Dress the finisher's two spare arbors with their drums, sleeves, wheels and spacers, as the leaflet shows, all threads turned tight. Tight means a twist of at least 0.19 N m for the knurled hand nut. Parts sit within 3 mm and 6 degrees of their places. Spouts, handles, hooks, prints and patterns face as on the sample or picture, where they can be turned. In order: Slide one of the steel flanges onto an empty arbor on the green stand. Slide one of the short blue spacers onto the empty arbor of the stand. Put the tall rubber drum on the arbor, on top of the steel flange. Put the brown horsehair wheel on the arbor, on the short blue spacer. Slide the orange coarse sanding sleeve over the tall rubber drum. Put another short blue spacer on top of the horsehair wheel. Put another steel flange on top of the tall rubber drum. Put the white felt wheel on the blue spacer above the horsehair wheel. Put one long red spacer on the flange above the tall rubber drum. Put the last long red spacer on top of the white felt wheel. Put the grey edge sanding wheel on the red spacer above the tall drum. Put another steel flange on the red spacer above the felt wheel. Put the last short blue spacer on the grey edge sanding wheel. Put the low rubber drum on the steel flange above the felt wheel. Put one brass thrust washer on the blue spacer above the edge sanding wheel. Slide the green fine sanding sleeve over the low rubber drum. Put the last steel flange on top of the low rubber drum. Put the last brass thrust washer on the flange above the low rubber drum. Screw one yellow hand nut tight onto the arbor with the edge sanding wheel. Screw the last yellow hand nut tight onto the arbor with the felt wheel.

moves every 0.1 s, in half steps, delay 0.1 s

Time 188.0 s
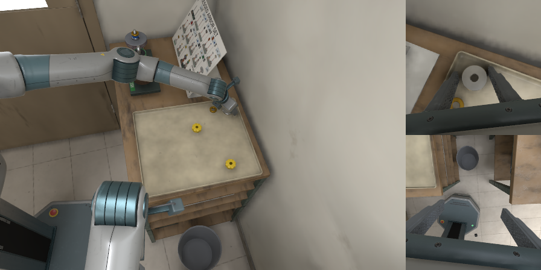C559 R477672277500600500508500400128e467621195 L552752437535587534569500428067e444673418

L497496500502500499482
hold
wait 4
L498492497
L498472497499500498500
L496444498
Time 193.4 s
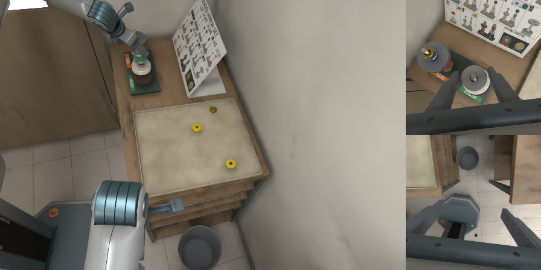C559 R477672278500600500508500400128e467621195 L450703470531587539578500438065e348632466

L514442492500498500500
L543434481
L581446466497496502500
L614474452495494506500
L632502444493492507500
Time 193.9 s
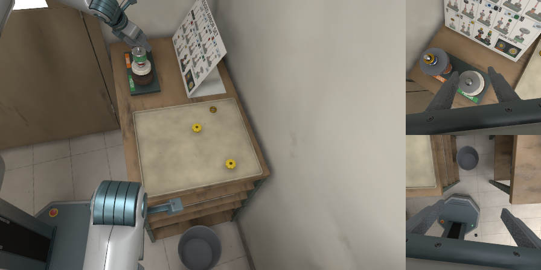C559 R477672277500600500508500400128e467621195 L456694468530587539579500439065e354634467

L639522439492490506500
L637532437492490506500
L636538439492490506500e667542458
L634544440492490506500
L634550443491490504500
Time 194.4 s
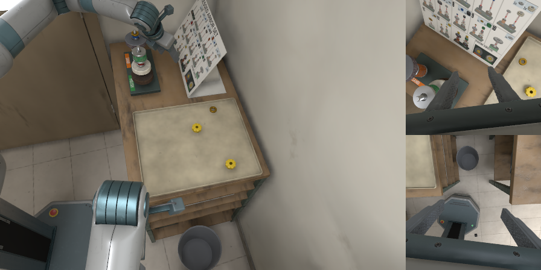C559 R478672278500600500508500400128e467621195 L485698456523591534583501444065e390645463

L633556441491490504500
L629564443489490505500
L625574444491490504500
L620584447491490504500
L608596451491490504500e615538399
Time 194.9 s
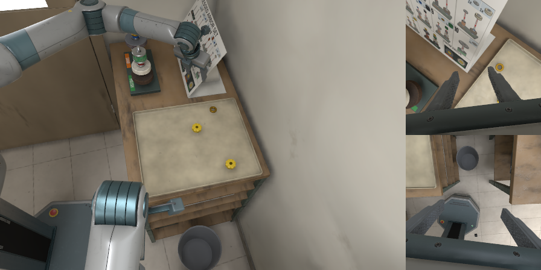C559 R478672277500600500508500400128e467621195 L513710445515595529587501451065e420652448

L595608458492492503500
L573608467494492502500
L546600479
L523574491499498498500
L507542500
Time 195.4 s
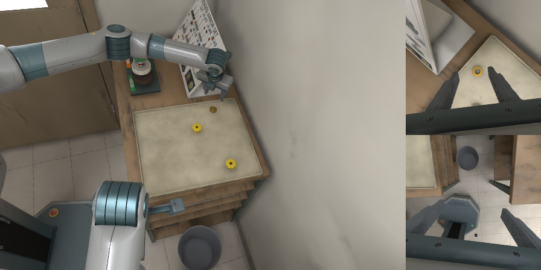C559 R478672277500600500508500400128e467621195 L532732436510597523590501456065e440661429

hold
hold
L497500500
hold
L496502498500500500478
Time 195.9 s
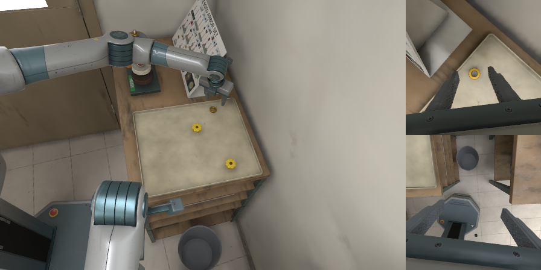C559 R477672277500600500508500400128e467621195 L533738436511597523590501456065e441664427

L497520500
L497542500
L497562500499500498500
L499568498
L496560498
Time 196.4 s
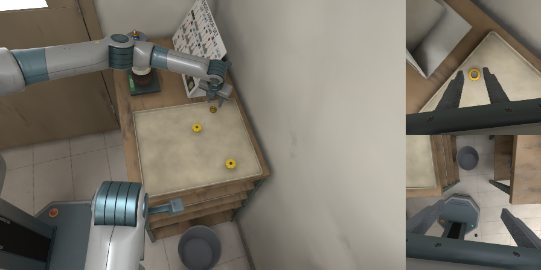C559 R477672277500600500508500400128e467621195 L533744436511597523590500456043e441666425

L496542498
L496522498502500499500
hold
L499500498
hold
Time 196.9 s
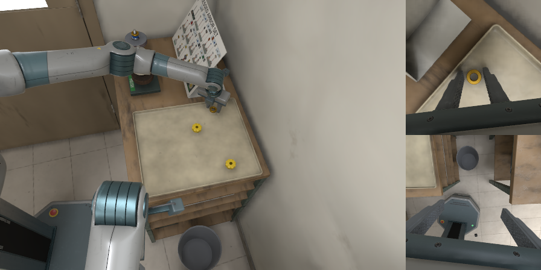C559 R477672277500600500508500400128e467621195 L533753436511597523590500456043e441671423

hold
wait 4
L498494497
hold
hold
hold
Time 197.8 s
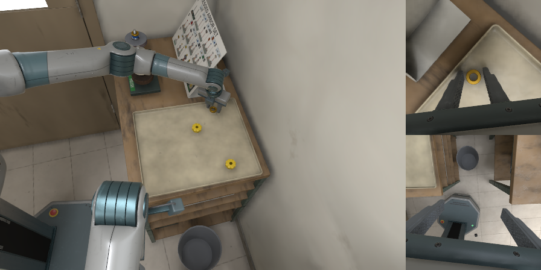C559 R477672277500600500508500400128e467621195 L533753436511597523590500456043e441671423

L497498500500500500482
hold
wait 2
L496498498500500500492
hold
L496494498
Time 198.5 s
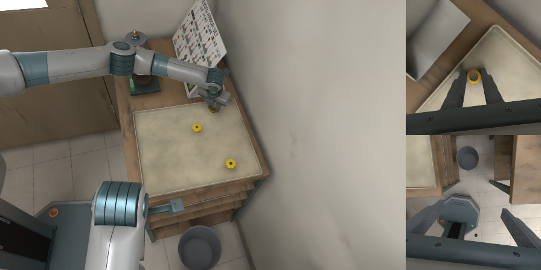C559 R477672277500600500508500400128e467621195 L533753436511597523590500456032e441671423

L496474498e507484500
L494448499
L484412505500502500500
L464388511500504500500
L439374522500506500500
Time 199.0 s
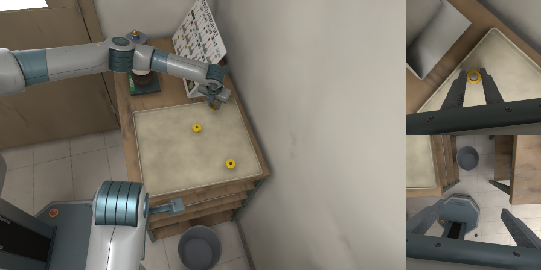C559 R478672277500600500508500400128e467621195 L533746436511597523590500456032e440667426

L416376531498508501500
L398384540498508501500e415446591
L387394545498510501500
L378404547500510503500
L374410547500510503500
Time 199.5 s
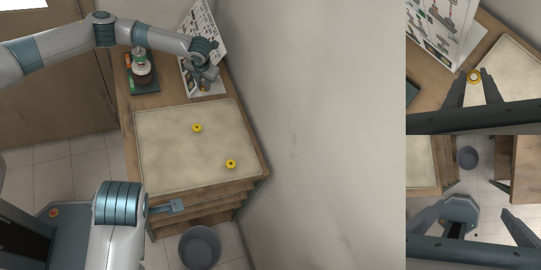C559 R477672278500600500508500400128e467621195 L516722443513596523587499451032e423657445

L370416550500510503500
L368420549498510501500
L366426550498510501500
L364430552498510501500
L362434551500510503500
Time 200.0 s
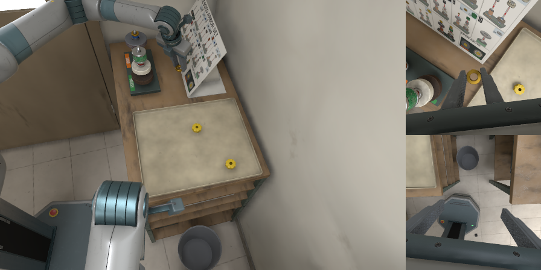C559 R477672278500600500508500400128e467621195 L490705454515597522583499445032e397648460

L360438552500510503500
L358446553501508502500
L363454553500508500500
L381470544
L409486534498504501500
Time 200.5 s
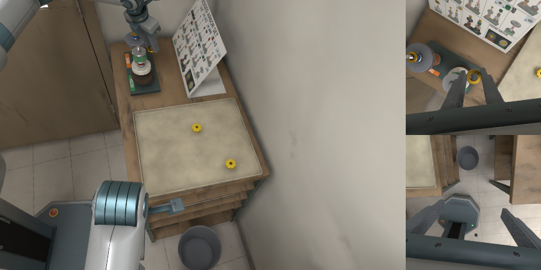C559 R477672278500600500508500400128e467621195 L462693465516596521579500439032e367638467

L444496518
L471500508
hold
hold
hold
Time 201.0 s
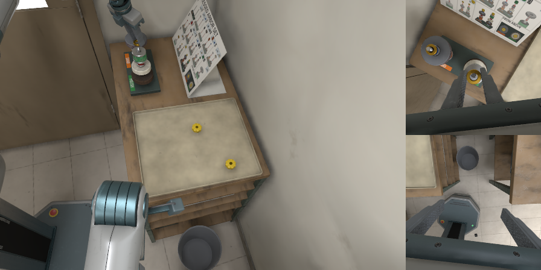C559 R478672277500600500508500400128e467621195 L450692470516597520578500438032e355633467

hold
L499512498502500499500
L499526498
L499538498
L499538498
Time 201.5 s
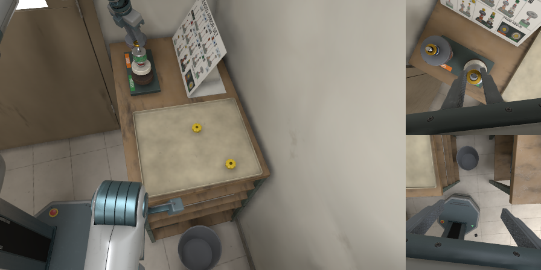C559 R477672277500600500508500400128e467621195 L450694470516597520578500438032e354633467

L498534497
L498528497
L498518497
hold
hold
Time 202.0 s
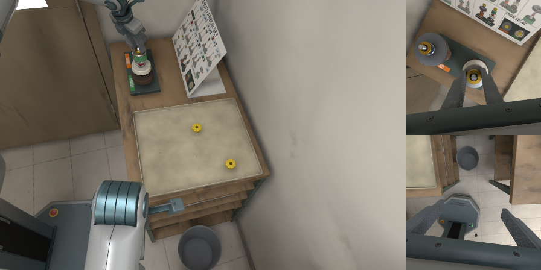C559 R477672278500600500508500400128e467621195 L450701470516597520578500438032e354633467

hold
hold
L496498498500500500520
hold
L499496498
L499496498
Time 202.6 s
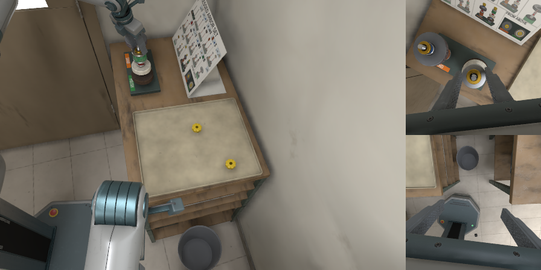C559 R477672277500600500508500400128e467621195 L450702470516597520578500438052e354633467

L499484498
L499464498
L509442486
L530428466498500501500
L557442442497498502500
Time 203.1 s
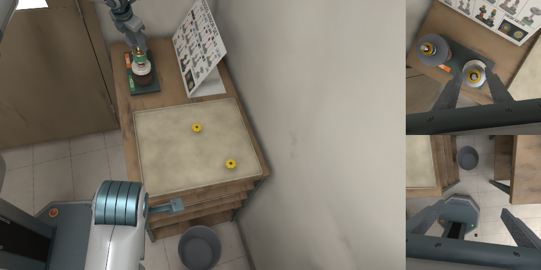C559 R477672278500600500508500400128e467621195 L450697470516597520578500438052e354633467

L582476418494498505500
L595512403493498507500e637542492
L602538396491498509500e643542483
L600552396491498509500e642540474
L598560397492498506500
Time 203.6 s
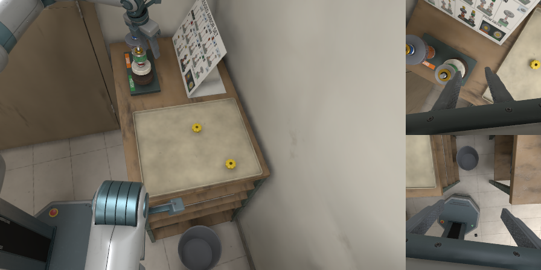C559 R478672278500600500508500400128e467621195 L466694454512598516579500439052e377640466

L595564399492498506500
L595570399492498506500
L593574400490498507500
L593578403489498505500
L591580404489498505500
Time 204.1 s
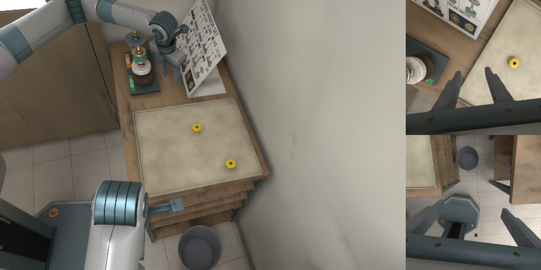C559 R477672277500600500508500400128e467621195 L487708433506599510580501440052e404650458

L589584405489498505500
L586588408492498506500e601546422
L583592413492498506500
L570590427
L552580445496500501500
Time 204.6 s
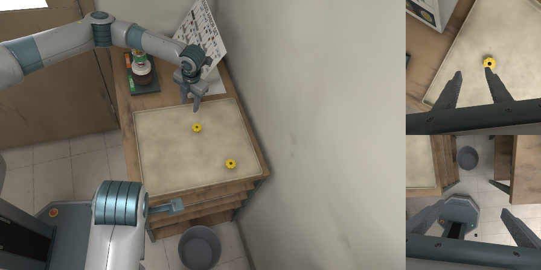C559 R478672277500600500508500400128e467621195 L506726414500600502581501441052e426660443

L530560466
L513534483
hold
hold
hold
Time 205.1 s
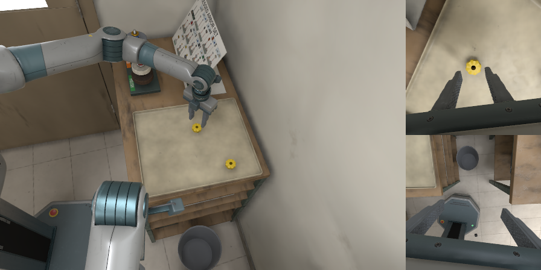C559 R477672277500600500508500400128e467621195 L513738407500600500581500441052e433666434

hold
L498518501
L498540501
L497558500
L499562498
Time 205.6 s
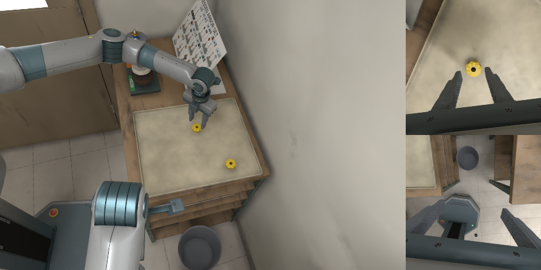C559 R477672277500600500508500400128e467621195 L513743407500600500581500441052e433667434

L498552497
L498538497
L497520500
hold
hold
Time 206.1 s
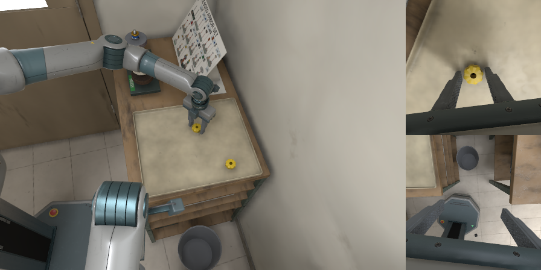C559 R478672277500600500508500400128e467621195 L513752407500600500581500441052e433672432

L499498498
hold
hold
L499498498500500500480
hold
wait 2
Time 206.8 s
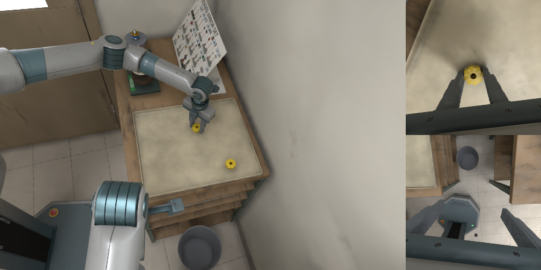C559 R477672277500600500508500400128e467621195 L514752407500600500581500441041e433673432

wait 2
L497484500
L497458500e505476506
L496422501499498498500
L494388502499496498500
L483366515500484500500
L467360536500468500500
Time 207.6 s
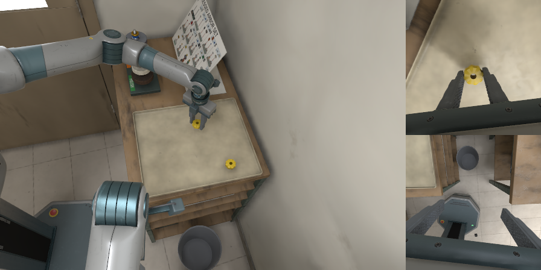C559 R478672277500600500508500400128e467621195 L513742407501600500581499442041e432667435

L449368559498450501500
L433382578498436501500
L421396592500426503500e431450562
L415410601501422502500
L409422606501422502500
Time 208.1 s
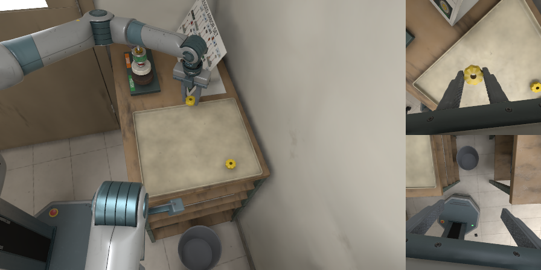C559 R477672277500600500508500400128e467621195 L503716419501600500597499474041e422656446

L407430610500422500500
L403438612498422501500
L403444615500422500500
L400450614500424500500
L400454617501424502500
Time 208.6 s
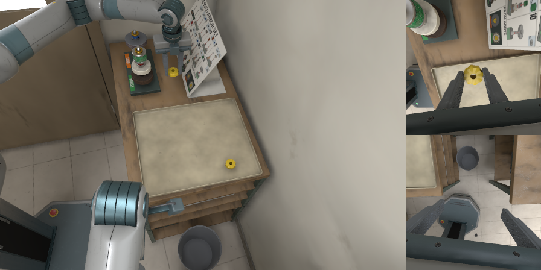C559 R477672278500600500508500400128e467621195 L484702443501600500595499530041e401649459

L400460617501422502500
L399464620501422502500
L398470618500422500500
L398474618500422500500
L398480621500422500500
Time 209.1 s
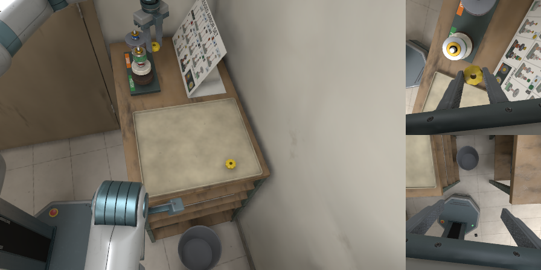C559 R477672278500600500508500400128e467621195 L464694468500600500564500577041e379642465

L398486621501424502500
L399494620503428500500
L400506617503434500500
L411520602502450499500
L430534578502468499500
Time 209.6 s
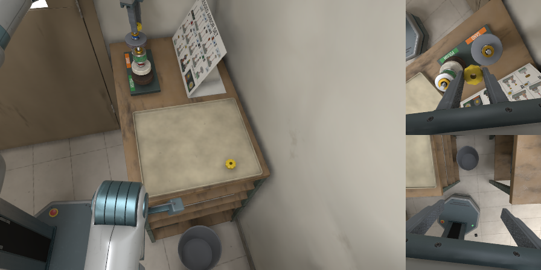C559 R477672278500600500508500400128e467621195 L443692494500600500515500599041e362636467

L455534550
L478522524501494502500
hold
hold
hold
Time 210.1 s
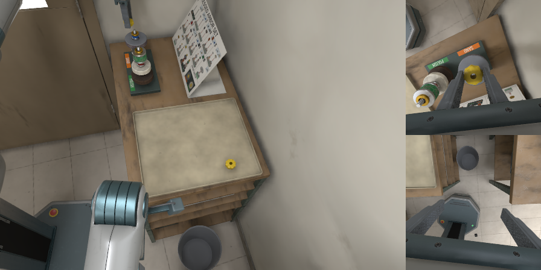C559 R477672278500600500508500400128e467621194 L434698505500600500501500600041e357634467

hold
L496498498
hold
L503498498
L513500498500500497500
L522504496
L525512497
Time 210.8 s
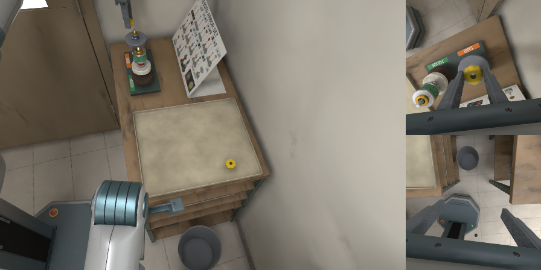C559 R477672278500600500508500400128e467621195 L434699505500600500501500600041e358634467

L522516496
L515516497
L508512497
hold
L499502498
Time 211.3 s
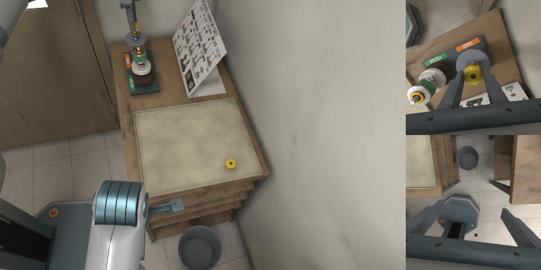C559 R478672278500600500508500400128e467621195 L439702505500600500501500600041e361636467

hold
hold
hold
L498498497
L496500495500500503500
L496502495
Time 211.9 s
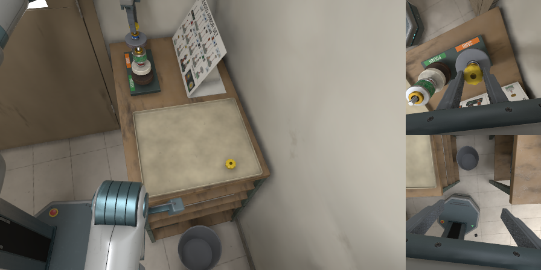C559 R477672278500600500508500400128e467621195 L439703505500600500501500600041e362636467

L498504497
L499508498
L499510498
L498510497
L498508497
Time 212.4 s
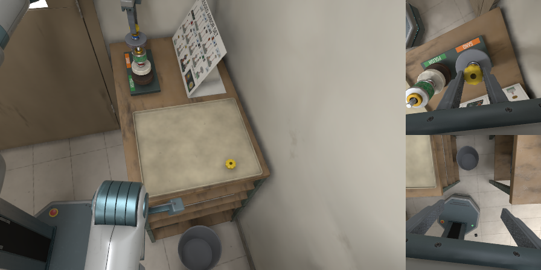C559 R477672278500600500508500400128e467621195 L439705505499600500501500600041e362637467

L498506497
hold
L498500497
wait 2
L498500497500542500500
L498500497500586500500
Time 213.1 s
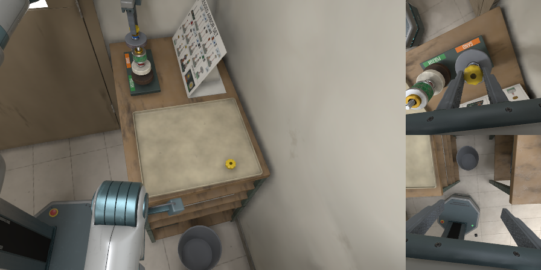C559 R477672277500600500508500400128e467621195 L439706505499600500501500600041e362637467

L498500497500620500500
L498500497500632500500
L498500497499636498500
L498500497499638498500
L498500497500638500500
